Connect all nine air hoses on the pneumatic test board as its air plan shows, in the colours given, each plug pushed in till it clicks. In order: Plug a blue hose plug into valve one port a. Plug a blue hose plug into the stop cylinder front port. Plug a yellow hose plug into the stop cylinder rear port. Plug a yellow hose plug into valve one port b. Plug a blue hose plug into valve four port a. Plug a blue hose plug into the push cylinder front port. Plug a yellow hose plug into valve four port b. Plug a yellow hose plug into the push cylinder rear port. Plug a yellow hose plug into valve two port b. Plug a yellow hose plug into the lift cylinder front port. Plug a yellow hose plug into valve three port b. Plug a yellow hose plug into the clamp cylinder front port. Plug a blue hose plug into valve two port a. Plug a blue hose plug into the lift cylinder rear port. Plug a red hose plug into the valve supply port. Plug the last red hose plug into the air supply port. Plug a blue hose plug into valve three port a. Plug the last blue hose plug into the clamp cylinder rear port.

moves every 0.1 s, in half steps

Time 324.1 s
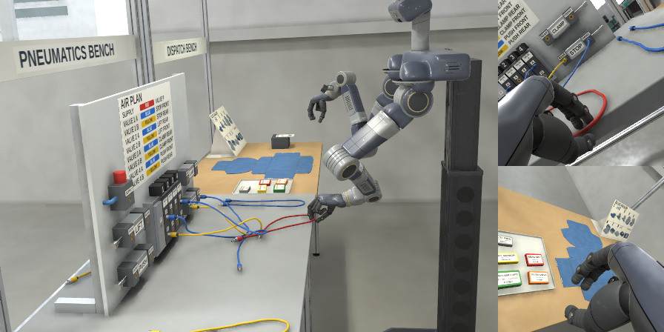C514 R572603866486598515433479571027t515526624i524568626m506568625r490540566l479539559e615627815 L555678749446584510582555484010t516466625i524443627m506440626r490460566l478461559e570609684

Lt499495500i500501499
Lt500495500
Lt500495500
Lt500494500
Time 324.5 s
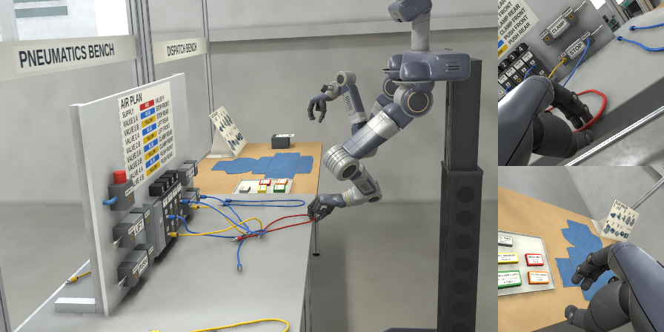C514 R572603866486598515433479571027t515526624i524568626m506568625r490540566l479539559e615627815 L555679749446584510582555484006t515461625i524442626m506439626r490460566l478461559e570609684

Lt500494500
Lt500493499
hold
Lt500494497i499506498m500504498
Lt501492497i498507498m500505498r500500498l501500499
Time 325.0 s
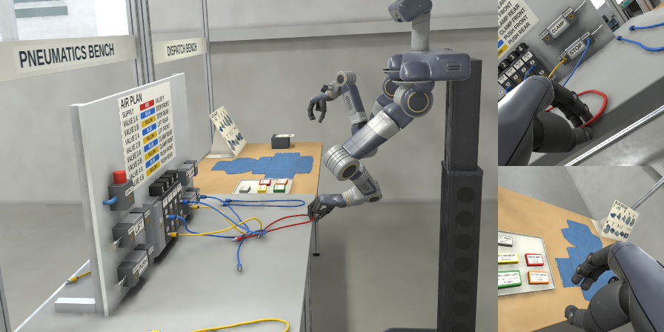C514 R572603866486598515433479571027t515526624i524568626m506568625r490540566l479539559e615627815 L555679749446584510582555484003t515458625i525441626m506439626r490460566l478461559e570610684

L500488500l501500498
L500470500500500497500r500500497
L497448497499500494500t501491497r500499498l500499498
L494428498499498492500t501490496i499506498m499505498r500499498e474460479
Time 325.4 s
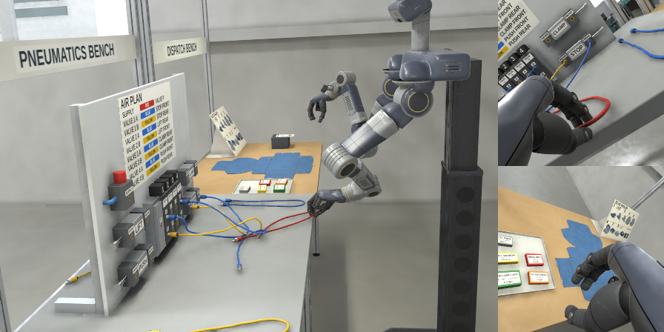C514 R571603866486598515433479571027t515526624i524568626m506568625r490540566l479539559e615627815 L555673749448585510583553484002t515458625i524442626m507440625r490460563l479461557e568607682

L493418496500496490500t501489496i499507498r500499498l500499498e472454477
L489414494503496487500t501488496e476452470
L484414492504494485500t502487496i499507498m500506498r500500498e482456465
L480416489506492487500t502486494i499507497l500500499e488460461
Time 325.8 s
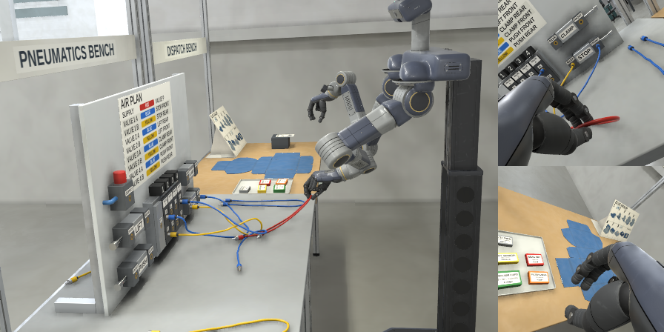C514 R571603866486598515433479571027t515526624i524568626m506568625r490540566l479539559e615627815 L552654748456589509589545488001t515458624i524443626m506440625r490459561l479460555e563597675

L480418489506492487500t502485494i499508497m500507497r500499498l500500499e490462461
L480418486507490485500t502484494i498508497m499508497l500500499e493464464
L480416486509490486500t502483494i498508497l500500499e497468466
L479416488510490488500t502482493i498509497m499509497e498470467
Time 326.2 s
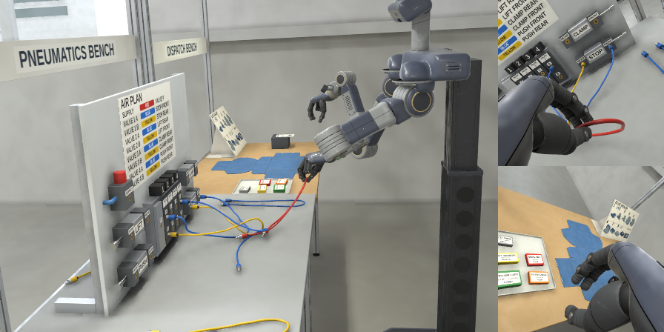C514 R571603866486598515433479571027t515526624i524568626m506568625r490540566l479539559e615627815 L548639746465593511593536495000t514457624i524444625m506440625r490458559l478460554e561589667

L479418488510488488500t503481492i498510496m500509496r500500499l500499499e499474473
L479418485509488486500t503480491m500510495e499474476
L480418484509488486500t503479491i498511496r499499498l501499499e499476479
L481418482510488488500t503478490m499510495l501500499e500476482
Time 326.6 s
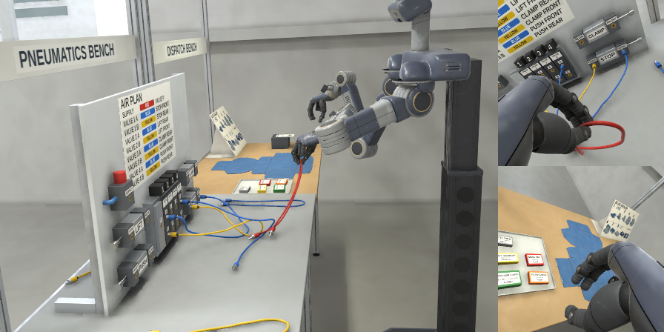C514 R571603866486598515433479571027t515526624i524568626m506568625r490540566l479539559e615627815 L543619743474595516597525507000t514456624i523444625m507441625r490458558l478459553e561583662

L482418480512488489500t503478490m499511495l500500499e500476484
L482418478510488490500t504477489i498512495r500500499l500500499e499474486
L482420478509488489500t504476489l500500499e498474490
L483420476508488491500r500499499e496452486
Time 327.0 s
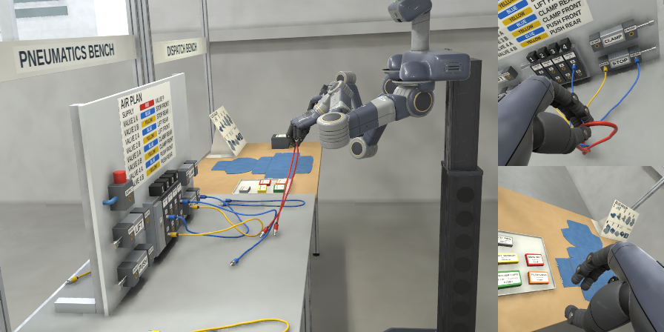C514 R571602866486598515433479571027t515526624i524568626m506568625r490540566l479539559e615627815 L539601739481596521597515517000t514455624i524445625m507441625r490458557l478459552e561577659

L483420473509488492500e500424474
L484420472509488492500m499512494e506416471
L486418473509488492500r500500499l500499499e512416469
L486420473511486493500e519416474
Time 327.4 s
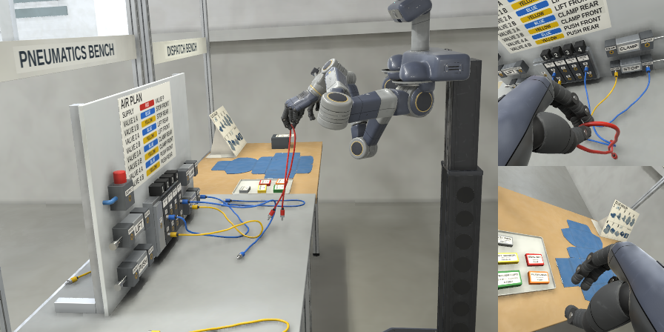C514 R572603866486598515433479571027t515526624i524568626m506568625r490540566l479539559e614627815 L535583734485595526596508527000t514455624i524445625m507441625r490457556l478458551e562560653

L485420475511486493500e524418473
L486422476509488492500e522436479
L491442480508492494500e513468490
L495474491
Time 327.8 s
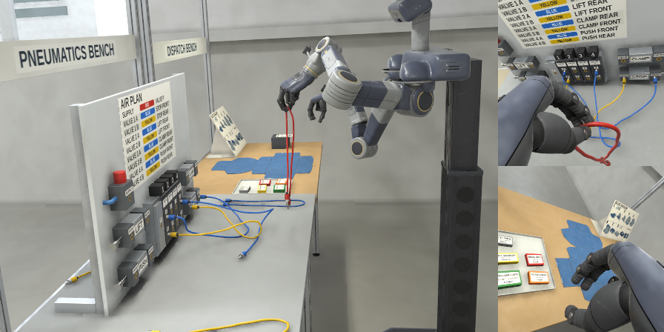C514 R572602866486598515433479571027t515526624i524568626m506568625r490540566l479539559e615627815 L532568729487594532593501536000t514455624i524445625m507441625r490457556l478458551e566547649

L500494497
hold
hold
hold
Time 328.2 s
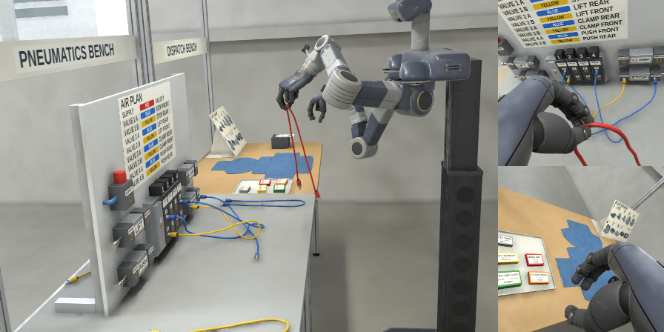C514 R571603866486598515433479571027t515526624i524568626m506568625r490540566l479539559e615627815 L531567729488594532593500536000t514455624i524445625m507441625r490457556l478458551e566547649

hold
L504500498500498500500
hold
L503498500
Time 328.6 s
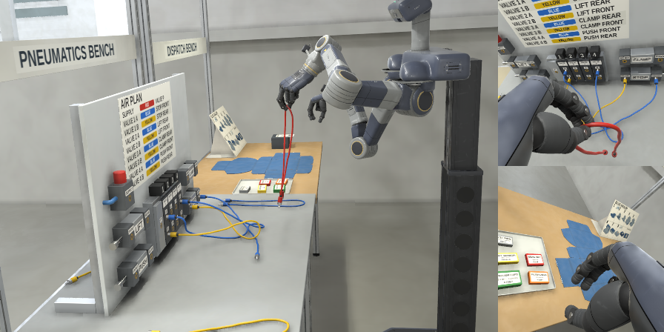C514 R572602866486598515433479571027t515526624i524568626m506568625r490540566l479539559e615627815 L532567729487594532593500537000t514455624i524445625m507441625r490457556l478458551e566546649

hold
hold
hold
hold
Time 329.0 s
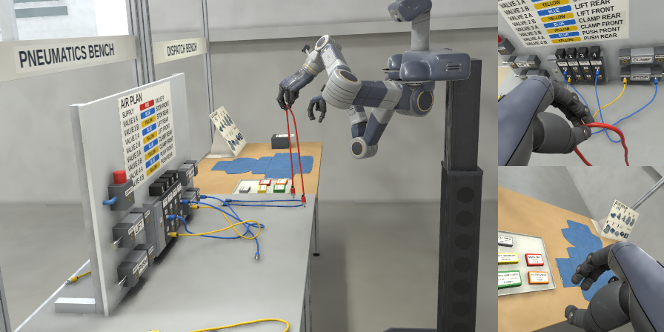C514 R571602866486598515433479571027t515526624i524568626m506568625r490540566l479539559e615627815 L532567729487594532593500537000t514455624i524445625m507441625r490457556l478458551e566546649

hold
hold
hold
hold
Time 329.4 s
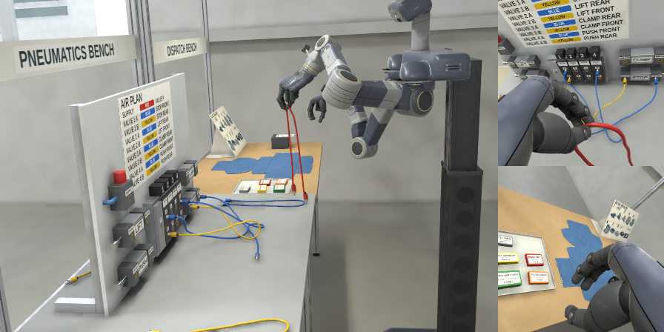C514 R571602866486598515433479571027t515526624i524568626m506568625r490540566l479539559e615627815 L532567729487594532593500537000t514455624i524445625m507441625r490457556l478458551e566546649

hold
hold
hold
hold
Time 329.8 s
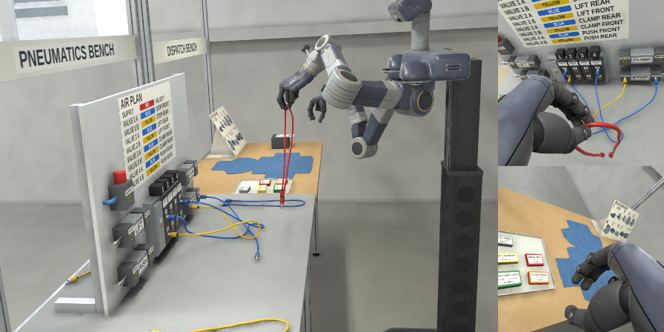C514 R571602866486598515433479571027t515526624i524568626m506568625r490540566l479539559e615627815 L532567729487594532593500537000t514455624i524445625m507441625r490457556l478458551e566546649

hold
hold
hold
hold
